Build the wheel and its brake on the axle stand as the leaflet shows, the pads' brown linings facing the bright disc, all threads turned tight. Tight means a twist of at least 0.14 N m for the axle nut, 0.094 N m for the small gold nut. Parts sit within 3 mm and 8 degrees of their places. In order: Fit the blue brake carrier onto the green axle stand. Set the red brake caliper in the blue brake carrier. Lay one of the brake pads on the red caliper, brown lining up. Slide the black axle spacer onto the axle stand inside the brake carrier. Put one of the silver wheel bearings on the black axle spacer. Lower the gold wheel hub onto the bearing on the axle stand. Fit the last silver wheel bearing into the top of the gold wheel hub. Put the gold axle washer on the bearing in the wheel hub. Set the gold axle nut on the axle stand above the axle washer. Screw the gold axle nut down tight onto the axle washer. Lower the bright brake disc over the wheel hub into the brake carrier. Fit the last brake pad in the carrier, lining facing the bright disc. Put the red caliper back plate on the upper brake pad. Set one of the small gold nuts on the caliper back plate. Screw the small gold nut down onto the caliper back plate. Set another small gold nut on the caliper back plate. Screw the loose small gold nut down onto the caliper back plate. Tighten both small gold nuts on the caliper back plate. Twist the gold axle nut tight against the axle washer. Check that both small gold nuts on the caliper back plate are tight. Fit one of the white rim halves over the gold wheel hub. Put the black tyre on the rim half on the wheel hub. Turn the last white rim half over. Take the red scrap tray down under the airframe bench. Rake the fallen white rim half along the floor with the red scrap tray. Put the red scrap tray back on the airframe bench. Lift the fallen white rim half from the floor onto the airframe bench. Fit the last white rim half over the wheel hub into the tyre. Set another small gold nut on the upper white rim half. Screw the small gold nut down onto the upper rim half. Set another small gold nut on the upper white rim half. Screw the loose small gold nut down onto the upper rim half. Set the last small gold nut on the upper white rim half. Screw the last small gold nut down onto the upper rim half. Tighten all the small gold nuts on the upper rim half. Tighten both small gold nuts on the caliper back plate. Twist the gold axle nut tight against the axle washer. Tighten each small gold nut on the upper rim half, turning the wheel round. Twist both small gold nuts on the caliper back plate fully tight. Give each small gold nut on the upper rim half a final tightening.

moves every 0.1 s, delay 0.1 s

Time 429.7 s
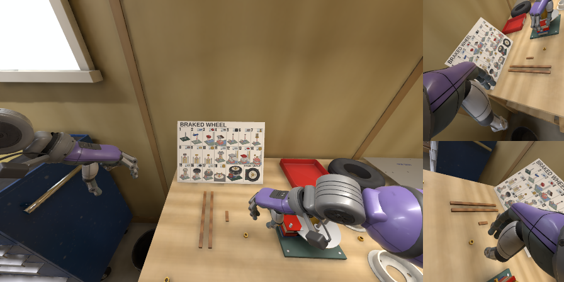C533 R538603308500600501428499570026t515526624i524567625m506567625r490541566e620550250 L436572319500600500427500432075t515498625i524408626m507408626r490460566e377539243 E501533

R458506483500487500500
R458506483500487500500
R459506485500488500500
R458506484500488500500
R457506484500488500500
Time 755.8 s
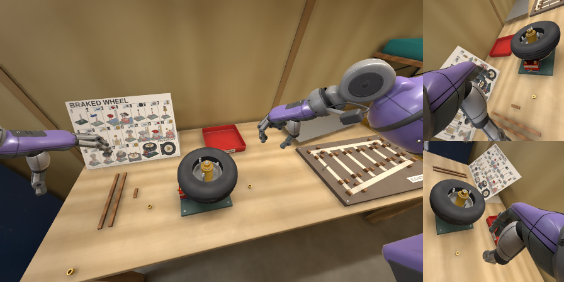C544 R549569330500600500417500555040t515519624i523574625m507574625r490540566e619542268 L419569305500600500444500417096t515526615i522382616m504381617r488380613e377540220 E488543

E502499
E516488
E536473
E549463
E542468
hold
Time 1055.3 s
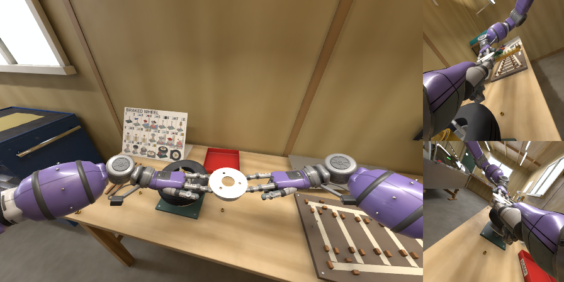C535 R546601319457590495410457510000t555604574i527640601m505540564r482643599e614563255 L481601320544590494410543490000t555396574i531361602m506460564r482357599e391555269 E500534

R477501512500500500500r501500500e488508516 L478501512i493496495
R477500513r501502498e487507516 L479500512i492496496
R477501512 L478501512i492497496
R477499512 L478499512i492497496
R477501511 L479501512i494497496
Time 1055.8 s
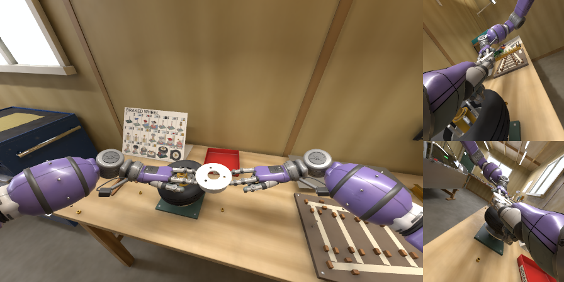C535 R534601326456590495410457511000t555604574i526641600m505540564r481643600e608567263 L470601326544590494410543490000t555396574i526357598m506460564r481356598e390554268 E500534

R477500511 L480501512i498497496
R477500511 L479501512i502497496
R477500511 L479500512i506497496
R477500512 L480500512i508498496e503496506
R478500512 L480500512i508498496e503496507
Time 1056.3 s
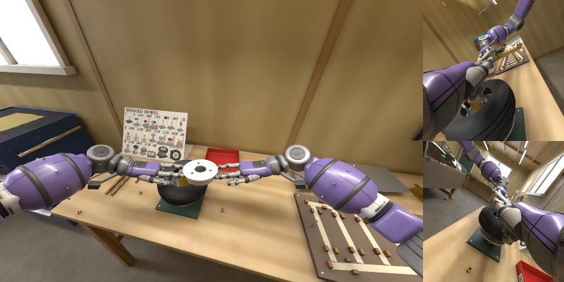C535 R523602332456590495410457511000t555604574i526641600m505540564r481643600e600570271 L458602332544590494410543490000t555396574i525354594m506460564r482356598e391555269 E500534

R477500512i500504495r501501499 L479501512i506498497e504498507
R477501512 L479501512i500502502e505499508
R478500512 L480499512i494504506
R480501511i500502497r501501498 L481501511i491506507
R481501510 L482502510i491507508
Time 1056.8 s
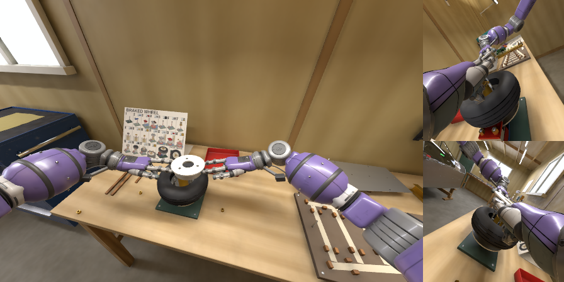C535 R512602338456590495410457510000t555604574i527641600m505540564r481643600e591571278 L447602339544590494410543490000t555396574i532356595m506460564r481357599e393554272 E500534

R484503508r501502497 L485504509i492504504
R488506506i500503496r501502498 L489505507i494499499
R493508503r501501500 L494507504i498493493
R496509501r501500500 L498509502i502493492
R498509500r502501498 L500510501i507494493
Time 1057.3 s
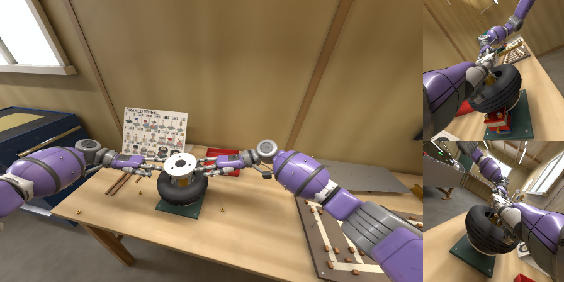C535 R505604342456590495410457511000t555604574i526640601m505540564r481643599e585572282 L440604343544590494410543490000t555396574i522360601m506460564r481356598e397555276 E500534

R499509500 L501509500i508497496
R499508500r501503497e499499501 L501507500i508497495
R499507500 L501506500i506498496
R500505500 L501505500i501498497
L501504499i495499499
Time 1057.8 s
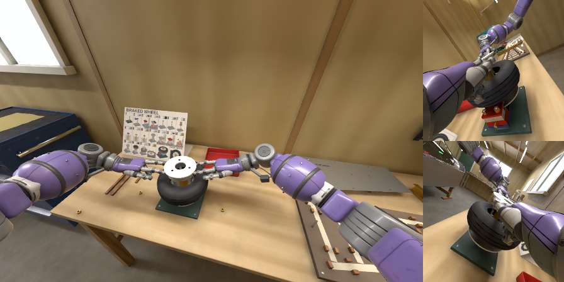C535 R504609343456590495410457510000t555604574i527641600m505540564r481643599e584573282 L440608343544590494410543490000t555396574i532356595m506460564r482356598e399557277 E500534

R500501500 L502502499i492500501
Li492502504
Rr501502498 Li492502504
Rr502502498 L501500500i492502503
Li494499498
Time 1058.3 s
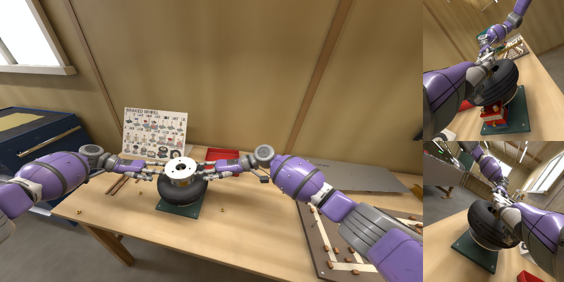C535 R504609343456590495410457511000t555604574i526641601m505540564r480643599e583573282 L440610343543590494410543490000t555396574i526358599m506460564r481356599e399557277 E500534

Li498497496
Li503497496
Li507497497
Li508497497
L502500500500500500500i508497496
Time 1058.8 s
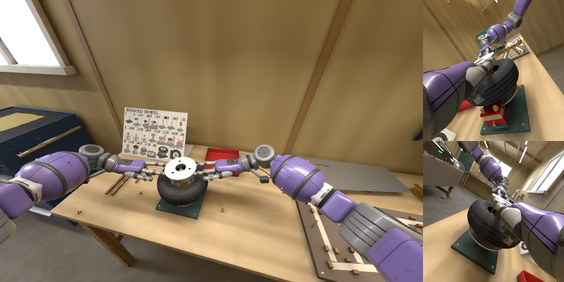C535 R504609343456590495410457511000t555604574i527641601m505540564r481644599e583573282 L440610343543590494410543490000t555396574i525360601m506460564r482356599e399557277 E500534

R500501500500499500500 L502500499
R500502500 L501501498i501497496
R500502501500499500500 L501502498500500501500i495497496
R500503501500498499500i499502497 L502503498500499501500i492497496
R500504502 L502503498500498500500i492497496
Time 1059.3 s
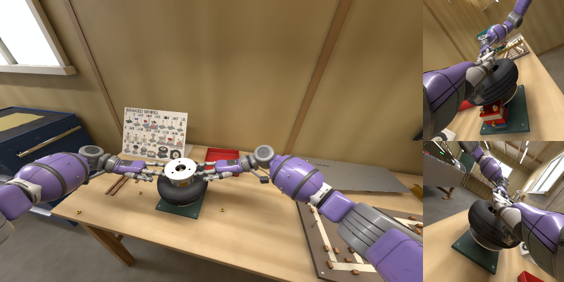C535 R504610343456590495410457510000t555604574i527641600m505540564r481644599e583574282 L440610342543590495410543489000t555396574i531358598m506460564r481356598e399558277 E500534

R500504502500498499500 L502504498i492497495
R500504501500497500500 L502504498500499500500i493497496
R500504501501497500500i501503496 L502504498500498501500i495498498
R499504501 L502503499i498501502
R499503500501498499500 L502502499i501502503
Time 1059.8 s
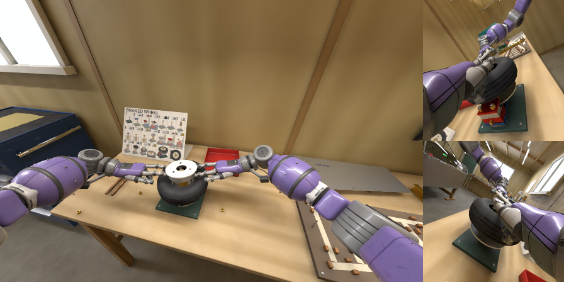C535 R505612344456590493410456507000t555604574i526640601m505540564r480643600e580574284 L440612341544590497411543486000t555396574i523355595m506460564r481356598e397559274 E500534

R499502500 L502502499i505503504
R499501500500498499500i500503496 L502502499499499500500i507502502
Li507500500
L501500500500500501500i505498496
R500500500 Li500497496
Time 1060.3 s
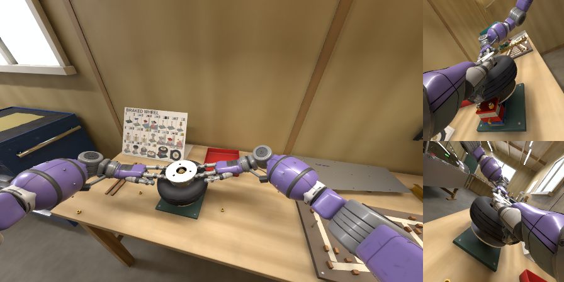C535 R505613344457590493410457506000t555604574i527640601m505540564r481643599e579574284 L441613341544590497411543484000t555396574i530359600m506460564r482356599e397559273 E500534

Rr501501498 Li494496496
Li492496496
Li492496496
Li492497496
Li493497496
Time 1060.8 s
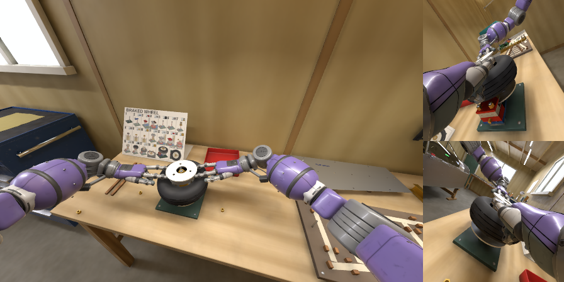C535 R505613344457590493410457506000t555604574i526641600m505540564r481642600e579574284 L441613341544590497411543485000t555396574i527357598m506460564r481356598e397559273 E500534

hold
Li498497496
Li503497496
Li506497496
Li508498496
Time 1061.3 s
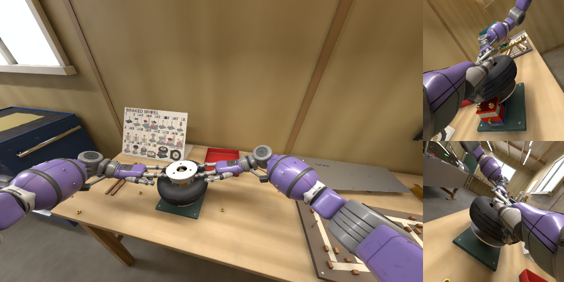C535 R505613345457590493410457506000t555604574i526641600m505540564r480642600e579574284 L440613341544590497411543485000t555396574i524355595m506460564r481356598e397559273 E500534

Li508498496
Li505498496
Ri500504495 Li500497496
Rr501501499 Li494497496
Li492497496
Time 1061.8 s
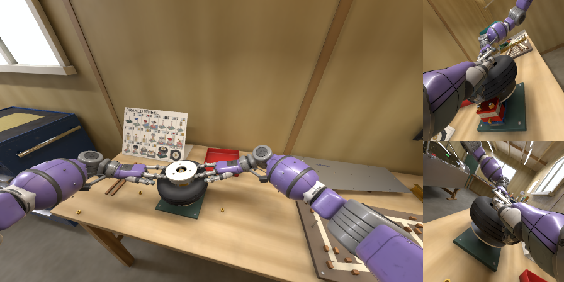C535 R505613344457590493410457506000t555604574i527641600m505540564r481643599e579574284 L441613341544590497411543485000t555396574i533354594m506460564r482356598e397559273 E500534

R499500500501499500500i500502497 L501500499i492497496
R499501501r501502498 L501501499i492500500
R499502501 L500502500501499501500i492502503
R499502501501498500500r502503497 L501502500i494503504
R499502501502498500500 L501502500i498503504
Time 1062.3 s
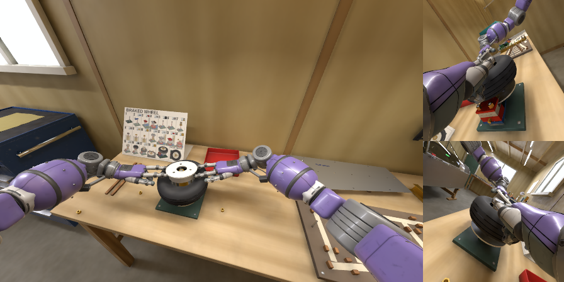C535 R505614345456590493410457505000t555604574i527641601m505540564r480642600e578574285 L440614341544590498411543485000t555396574i524353592m506460564r480356598e396559273 E500534

L501502500501500500500i503500500
R500501500 L500502500i507498496
R500501500501498499500 Li508498496
R501501501 L499501499500499501500i507498496
R502500501 L498501499i503501501
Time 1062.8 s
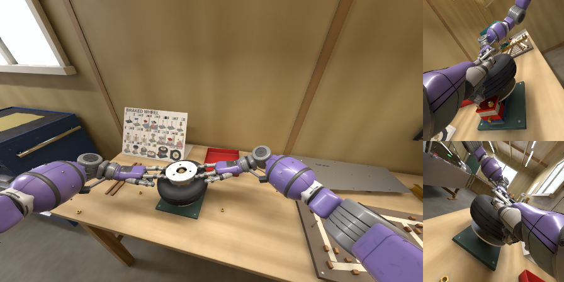C535 R505615345457590494410457503000t555604574i527641601m505540564r482643599e577574285 L440615341544590500411544485000t555396574i530355594m506460564r482356598e396560272 E500534

R502500500 L497500499i497503504
R503500500 L498499500i492503505
R503500500 L498499500i492502504
R503500500 L498500500i492502502
R502500500 L498500500i495500500
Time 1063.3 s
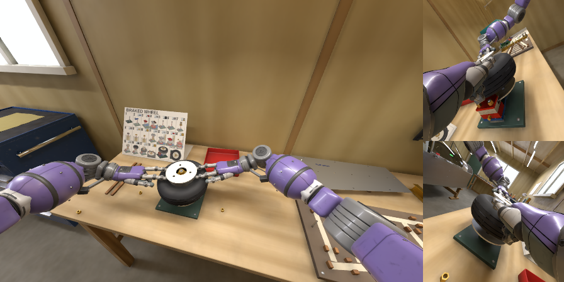C535 R506615346457590494410457502000t555604574i527641601m505540564r483644599e577574285 L439615341543590500411543484000t555396574i526358599m506460564r482356598e395559272 E500534

R502500500 L498500500i499497496
R502500500 L498500500i504497496
R502500500 L498500500i508497496
R502500500 L498500500i508498496
R503500500 Li508497495
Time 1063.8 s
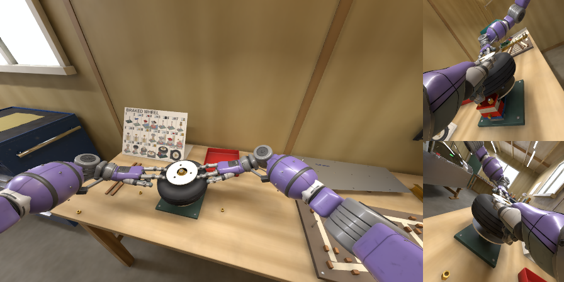C535 R507615346457590494410457502000t555604574i527640601m505540564r483644598e578574285 L438615341543590500411543484000t555396574i526358598m506460564r482356598e396559272 E500534

L498500499i505496495
R503499500 L497500499i499499500
R504499500 L496499499i495502503
R505498501 L495498500i495503504e499495501
R505498501 L494497500i497501502
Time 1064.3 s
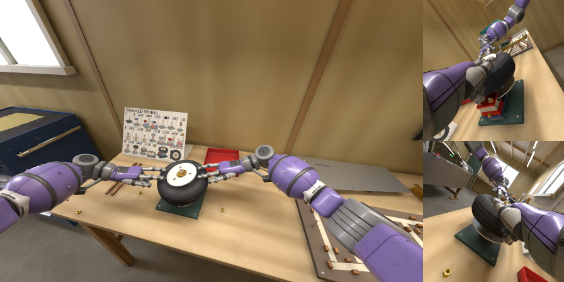C535 R508615346457590494410457502000t555604574i527641601m505540564r483645597e579573285 L437615341544590500411543484000t555396574i530355595m506460564r482356598e395559272 E500534

R506497501 L494497500
R506498500 L495498499
R505497500 L495497499i500499499
R504497500 L496497499i500498498
L497498500
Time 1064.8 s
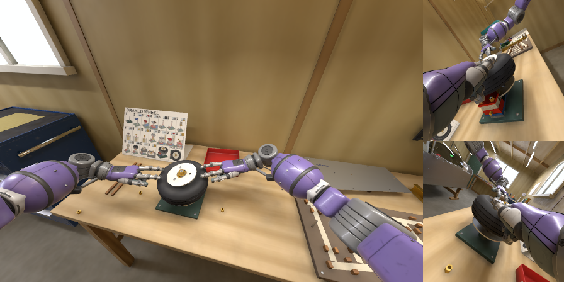C535 R511614346457590494410457502000t555604574i527641601m505540564r483645597e580573285 L434614340544590500411543484000t555396574i527356596m506460564r482356598e395558272 E500534

Li500498498
hold
hold
R500498500501500499500 L500498500500500501500i499501501
R500496500501500498500 L500496501501501503500i499502502
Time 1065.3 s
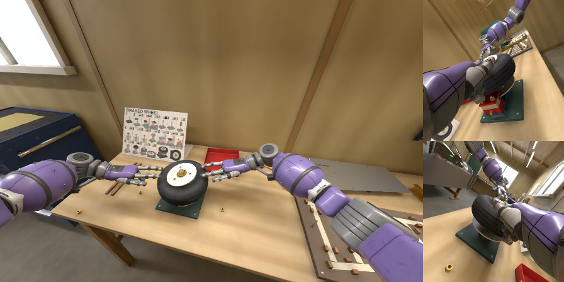C535 R512613346457590494410457502000t555604574i527641601m505540564r483645597e580573285 L433613340544590500411543484000t555396574i527354594m506460564r482356598e394558272 E500534

R501495501502500497500 L500495501501501504500i500502503
R500494501502500496500 L500494501501500504500
R499493501502500495500 L502493501502500505500i500501501
R496492501503500495500 L503492501502500506500i500499498
R494494501503500495500 L506494501502500505500i500497496
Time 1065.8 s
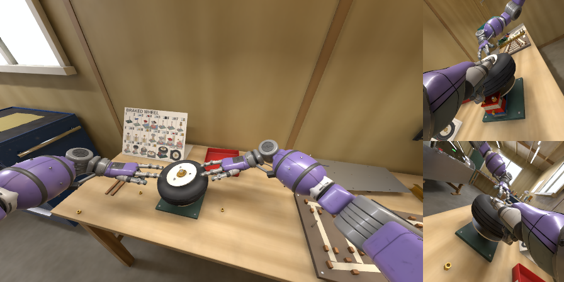C535 R512611347463593497407463501000t555604574i527641600m505540564r483645597e582571285 L433610341537593502408537485000t555396574i527356597m506460564r482356598e393555271 E500534

R491495501502500496500 L509495502502500504500i500497496
R489496501502500497500 L510497502502500503500i500497496
R488498500502499497500 L511498502501500503500i500497496
R490500500502499498500 L510501502501500502500
R492502500501500499500 L509502502501500502500i500498498
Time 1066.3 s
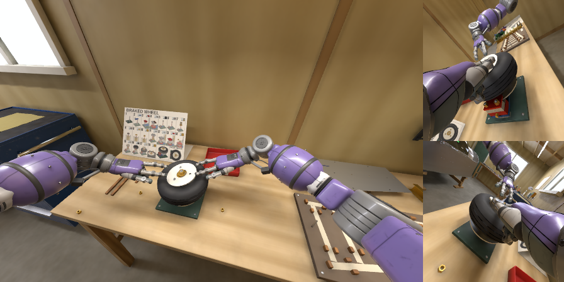C535 R508608347469595501405469499000t555604574i527641600m505540564r483645597e581569287 L437608342530595505406530486000t555396574i527355595m506460564r482356598e391553270 E500534

R496503500 L505504501
R497504500 L503504500i500501501
R499505500501500499500 L501505500i500502502
R499506500 L500504500i500503503
R500505500500500500500 L500505500
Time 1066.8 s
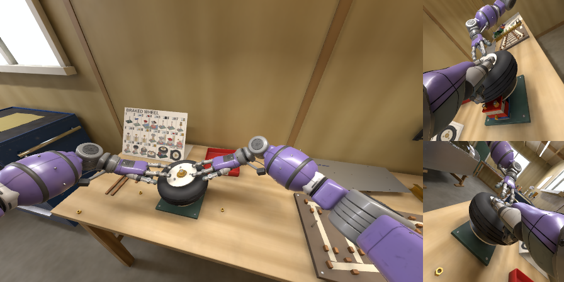C535 R505610347471596502404471498000t555604574i527641600m505540564r483645597e580569287 L440610342528596505405529487000t555396574i527355594m506460564r482356598e392554270 E500534

R500505500 L500505500
R500504500 L500505500
R500504500 L500504500
R500504500 L500504500
R500505500 L500504500
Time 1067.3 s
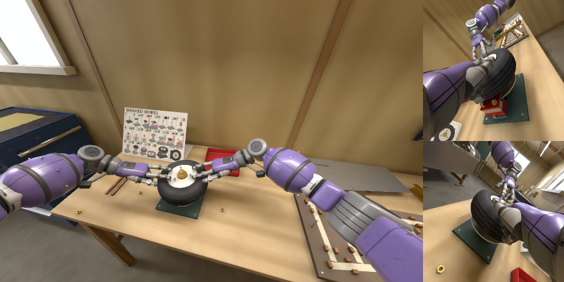C535 R505612347471596502404471498000t555604574i527641600m505540564r483645597e579570287 L440613342528596505405529487000t555396574i527357597m506460564r482356598e392555271 E500534

R500504500e501498501 L500504500
R501503500 L500503500
R501503500 L500503500
R500503500
hold
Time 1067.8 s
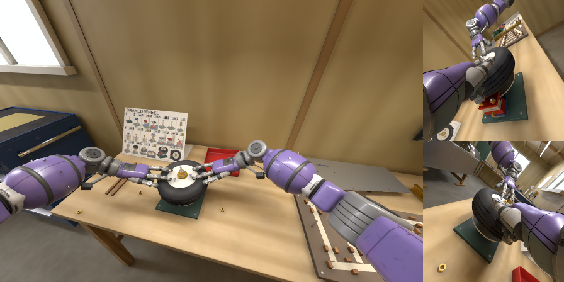C535 R505614347470596502404470498000t555604574i527642599m505540564r483645597e579570287 L440614342529596505405529487000t555396574i527357596m506460564r482355598e393556271 E500534

Li500501502
Li500503504
hold
R500499500 L499499500
R501489500 L498488500500500501500
